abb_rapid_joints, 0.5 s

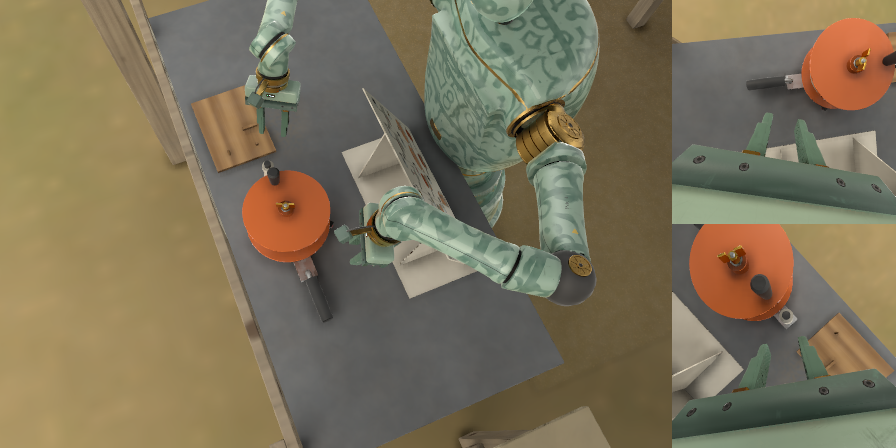R joints 107 28 -89 89 -111 88 -24, 565 -63 189, 19 30 -94, 87 -50 1, 40. L joints 128 62 -107 113 -111 90 3, 508 283 222, 32 -12 -94, -34 -94 0, 32. Torso joints 292. Base. Camera 695 584 1276, -15 -33 -93, -93 37 2
T_ROB_R: MoveAbsJ [106.7,28.2,-89.1,89.4,-110.6,88.1,-24.4], vmax, fine, tool0;
T_ROB_R: g_MoveTo 39.7;
T_ROB_L: MoveAbsJ [127.8,62.4,-106.7,112.6,-111.0,90.3,3.2], vmax, fine, tool0;
T_ROB_L: g_MoveTo 32.0;
Set_torso [291.7];
Set_base [0.0,0.0,0.0];

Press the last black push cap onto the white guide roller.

T_ROB_R: MoveAbsJ [112.3,39.0,-87.2,101.0,-107.6,94.1,-25.2], vmax, fine, tool0;
T_ROB_L: MoveAbsJ [127.8,62.3,-106.7,112.6,-111.1,90.3,3.2], vmax, fine, tool0;
